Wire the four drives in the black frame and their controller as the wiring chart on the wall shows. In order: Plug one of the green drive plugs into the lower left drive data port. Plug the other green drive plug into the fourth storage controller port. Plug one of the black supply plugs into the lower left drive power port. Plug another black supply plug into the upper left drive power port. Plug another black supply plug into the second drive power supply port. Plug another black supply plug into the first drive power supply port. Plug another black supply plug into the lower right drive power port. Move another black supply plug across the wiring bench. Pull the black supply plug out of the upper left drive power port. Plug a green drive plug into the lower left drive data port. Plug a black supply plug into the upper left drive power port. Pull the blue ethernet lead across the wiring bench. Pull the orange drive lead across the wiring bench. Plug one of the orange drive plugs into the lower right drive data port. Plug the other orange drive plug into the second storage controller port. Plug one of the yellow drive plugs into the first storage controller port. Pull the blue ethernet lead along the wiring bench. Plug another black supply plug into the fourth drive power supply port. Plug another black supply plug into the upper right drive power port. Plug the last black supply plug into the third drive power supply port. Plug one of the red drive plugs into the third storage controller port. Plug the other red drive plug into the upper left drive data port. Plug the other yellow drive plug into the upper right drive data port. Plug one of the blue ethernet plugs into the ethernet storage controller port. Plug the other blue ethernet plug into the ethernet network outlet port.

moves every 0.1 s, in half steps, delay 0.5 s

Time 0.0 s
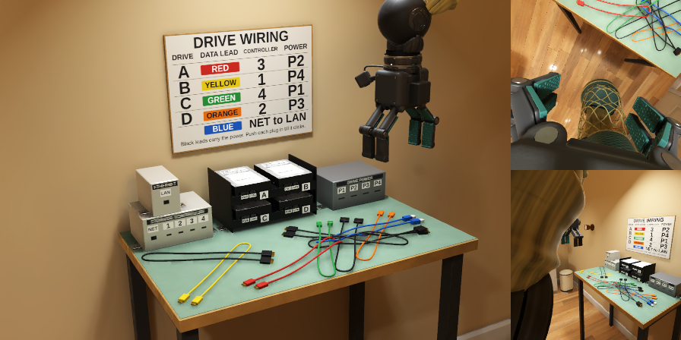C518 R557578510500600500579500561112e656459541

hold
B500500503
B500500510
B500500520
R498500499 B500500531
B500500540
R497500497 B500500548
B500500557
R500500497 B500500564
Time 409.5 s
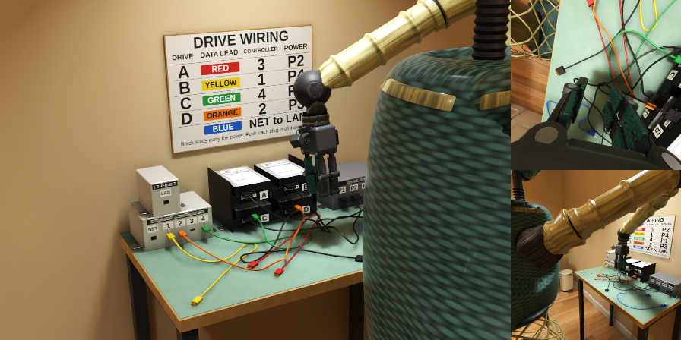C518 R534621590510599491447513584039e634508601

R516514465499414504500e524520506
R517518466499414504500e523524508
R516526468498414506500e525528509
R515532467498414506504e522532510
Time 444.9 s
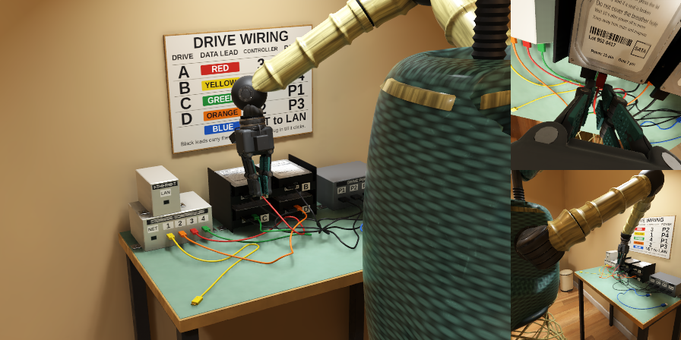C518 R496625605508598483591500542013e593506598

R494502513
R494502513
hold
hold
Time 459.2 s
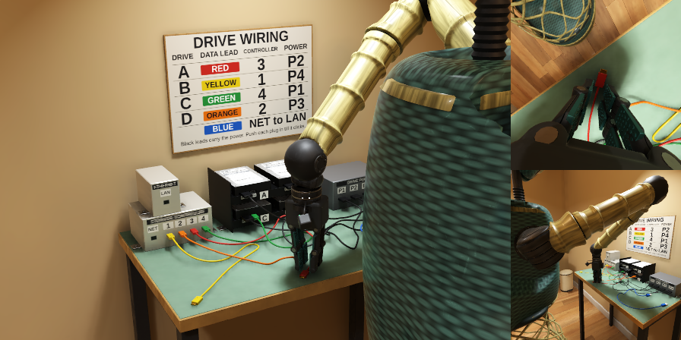C518 R521650553503600506410500544020e594514603

hold
hold
hold
hold
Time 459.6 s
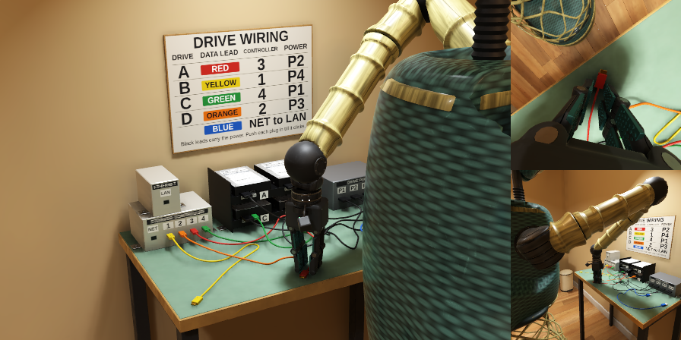C518 R521651553503600506410500544020e593515603

hold
hold
hold
R500476500e517490499
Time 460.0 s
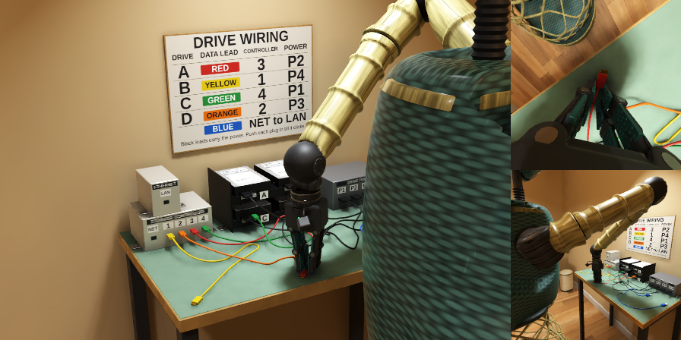C518 R521651554503600506410500544013e593515603

R500450500e530474494
R500426500500502500500e540456486
R498412503500506500500e546448480
R495404508500514500500e551448476
R492406516501524498500e549452477
R486422529501542498500e533460479
R479440543501560498500e518466480
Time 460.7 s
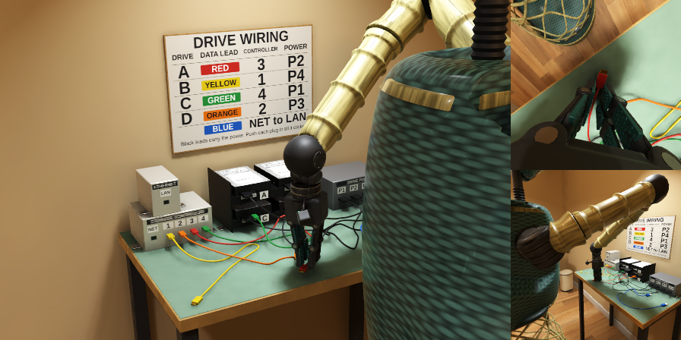C518 R521646554503600506410500544013e596512602

R477464550499570497500e503476485
R474480550501574498500e493482486
R474488550501574498500e486486488
R476492551501574498500e483488489
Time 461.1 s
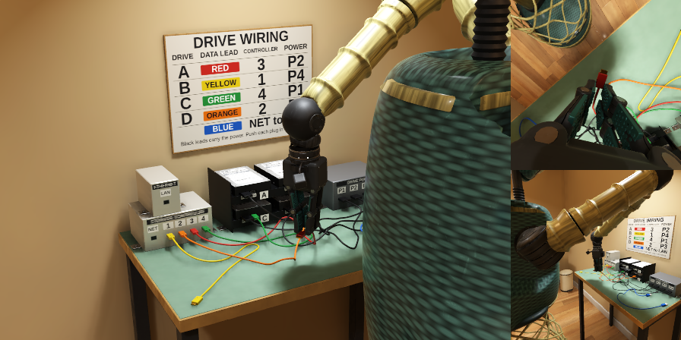C518 R520626555503600506415499553013e606501598

R475494553501574498500e482490491
R476498551501574498500e479492491
R474500550501574498500e478494493
R474502550499574497500e478496493
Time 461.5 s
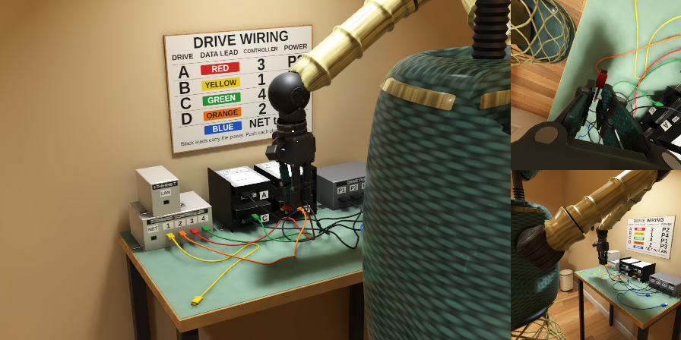C518 R515617565507600504450500587013e608496594

R473506552499574497500e476498494
R473508556501574498500e476500496
R472514558500574500500e474504500
R472520558500570500500e471508500
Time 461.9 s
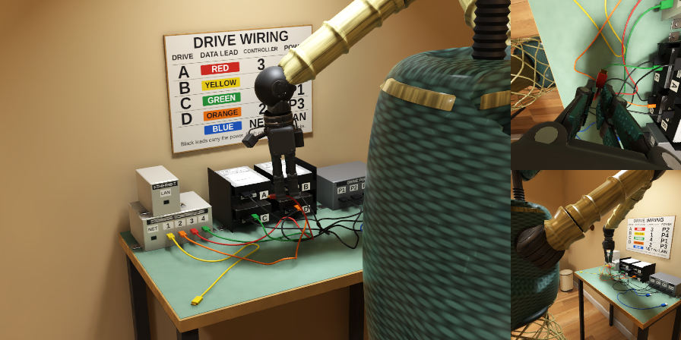C518 R510615577509600499505500600013e605493592

R475526553500558500500e472514503
R479528543500544500500e474518507
R486524529500528500500
R491520518500516500500
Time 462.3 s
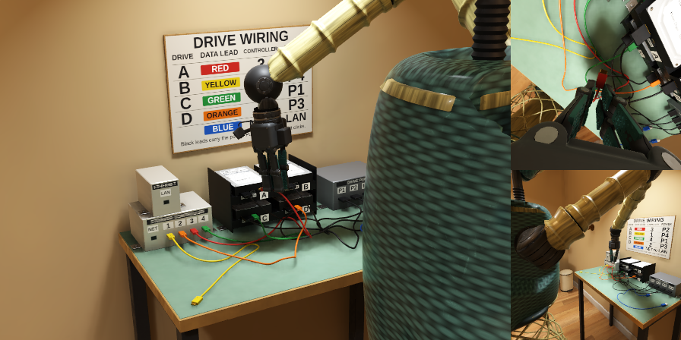C518 R505617589509599493558500582013e600493591

R496510507
hold
hold
hold
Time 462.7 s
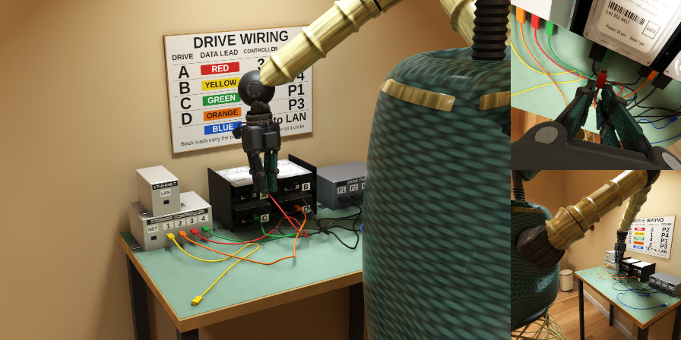C518 R499622600506599489587500549013e594496592

hold
hold
hold
hold
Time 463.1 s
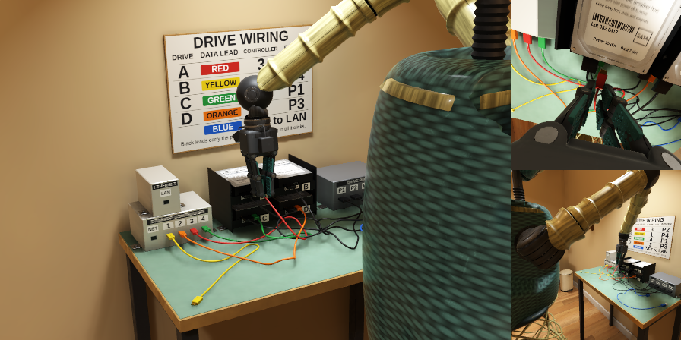C518 R498625602505599488590500543013e592498593

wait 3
R495500508
R492502516
R492504512
R496506507
R495504504
R495504504
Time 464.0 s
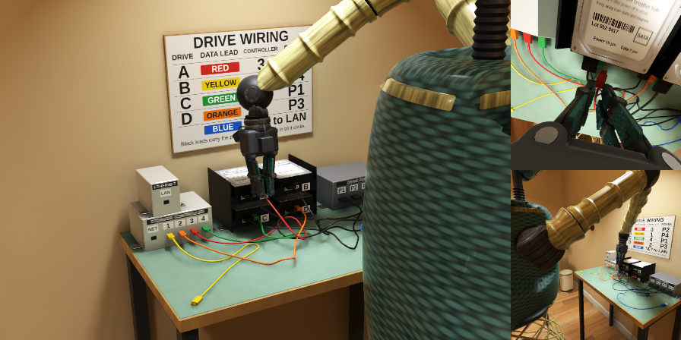C518 R498625602505599489590500543013e592498593

R496502507
R499502509
R496502509
R494502513
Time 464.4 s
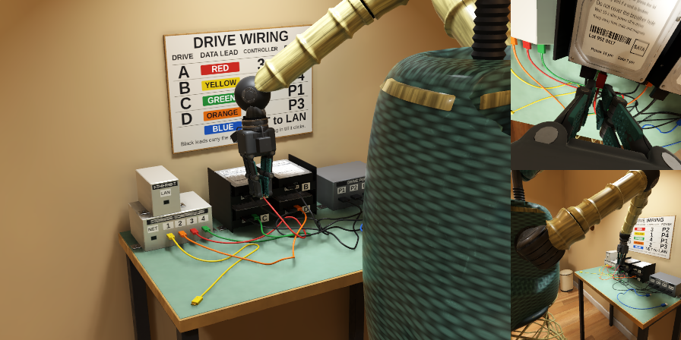C518 R497626605505599488590500543013e591499594

R494502513
R494502513
R494502513
hold
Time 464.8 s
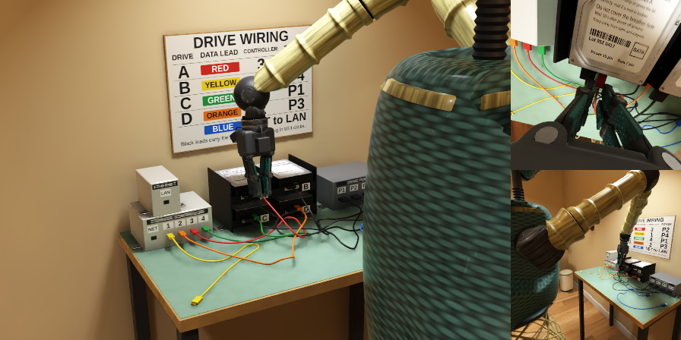C518 R496626605505599488590500543013e590500594

hold
hold
R497500512
hold
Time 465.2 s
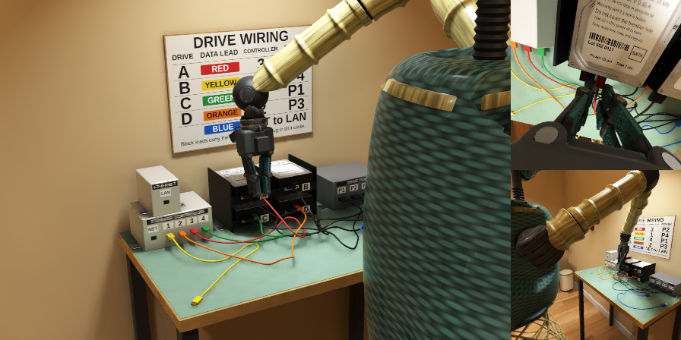C518 R496626606506599487590500543013e590501594

R495500511
hold
R494500513
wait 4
R498500506
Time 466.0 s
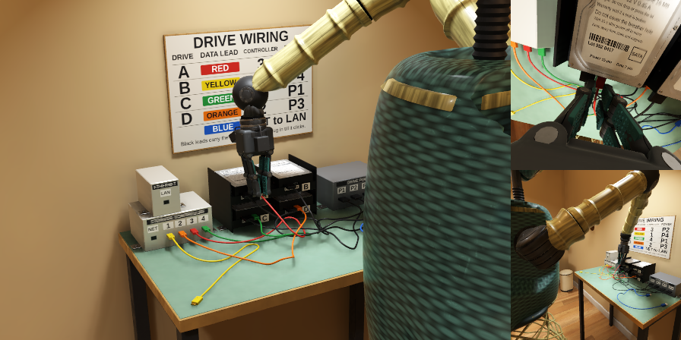C518 R496626606506599487590500543013e590501595

R499500502
hold
R499498502502502501510
R499498502502500501505
hold
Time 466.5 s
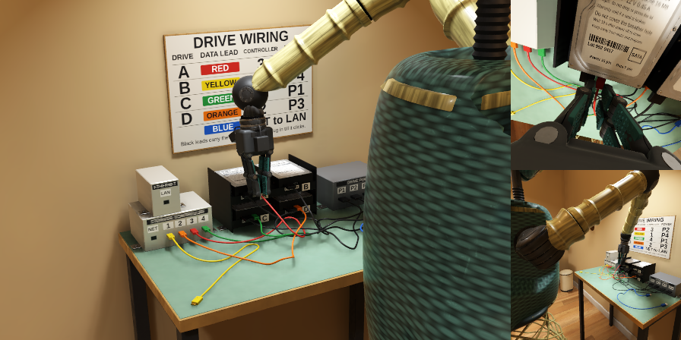C518 R496626607506599487590500543013e589501595

hold
hold
hold
hold
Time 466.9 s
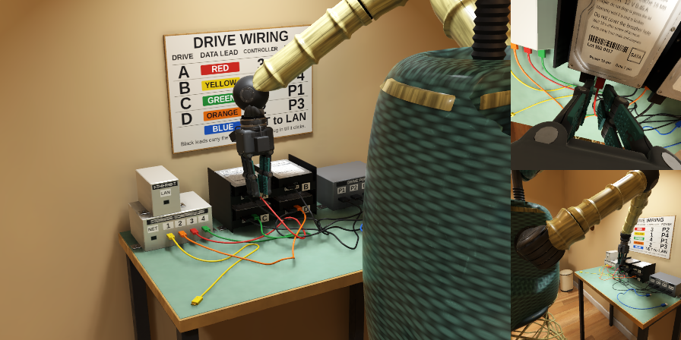C518 R496625607505599488591500542022e590500594

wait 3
R501500496e505504503
R508500481
R515500467502500501500
R510510473513500506500
R503520488521502509500
R499516497516502505500
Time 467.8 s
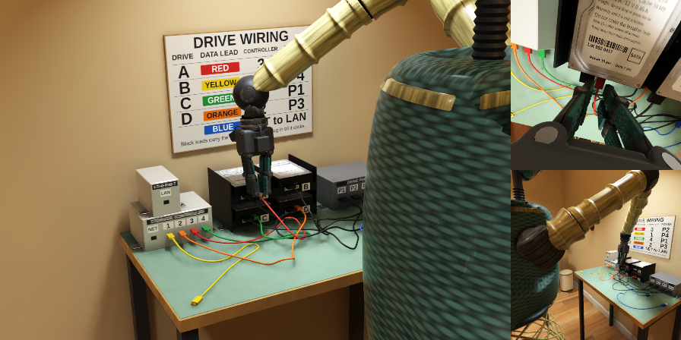C518 R496625607505599489590500543018e590500594

R500506500
R502502501502500501500
R502500501500500500490
R499500502500500500500
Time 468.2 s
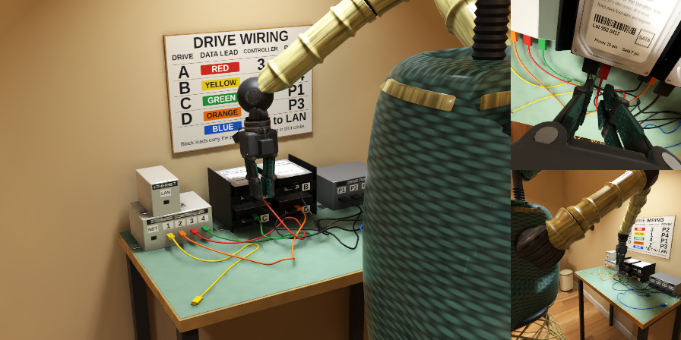C518 R498626602503600493590501543018e590496591

hold
hold
R499498502
R497498505
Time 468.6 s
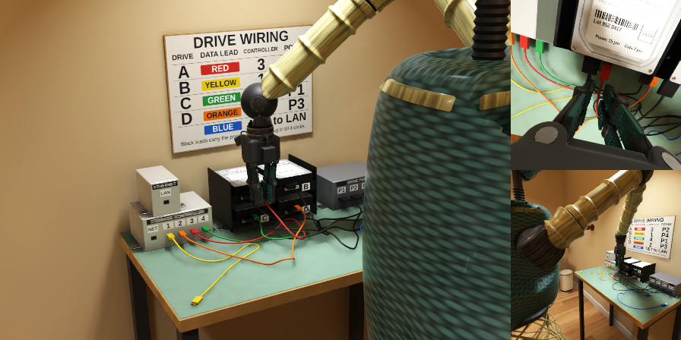C518 R498629602500600500591500542018e588493588

R493500510e502510508
R492500512
R494500513
R493500514
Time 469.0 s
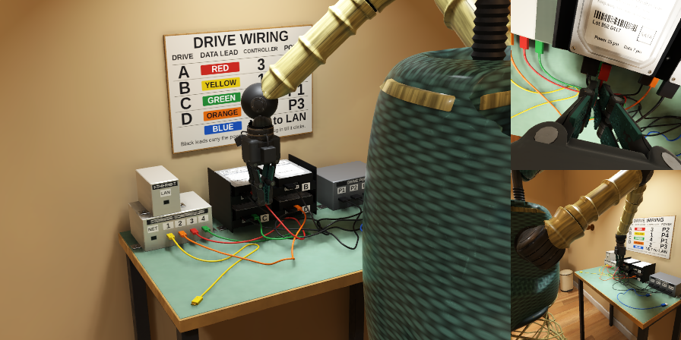C518 R498629602500600500591500542006e588493588

R492500516
hold
hold
R499500504
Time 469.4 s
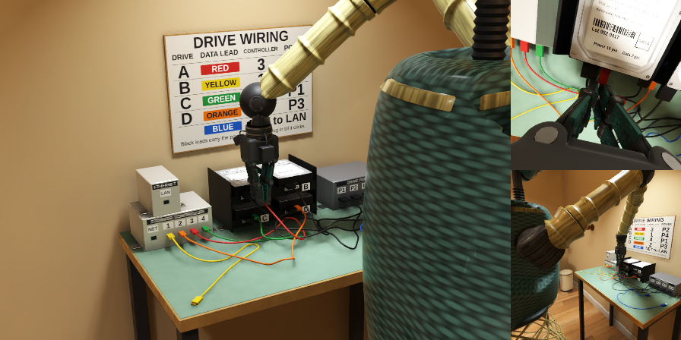C518 R497629603500600500591500542007e588495590

R503500495503500502512
R504500493
hold
R499500497
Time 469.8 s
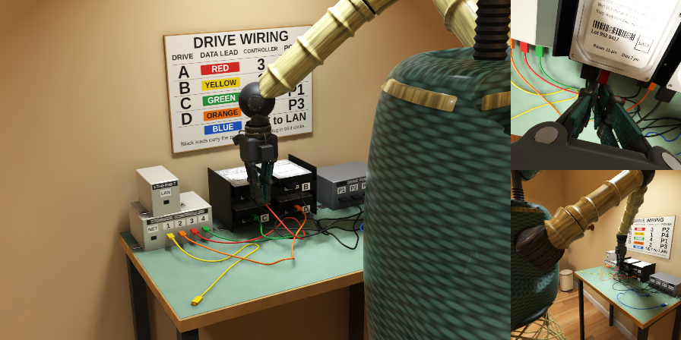C518 R497628604501600499591500542007e588495590

R498498499
R499484497
R499468497
R499474497
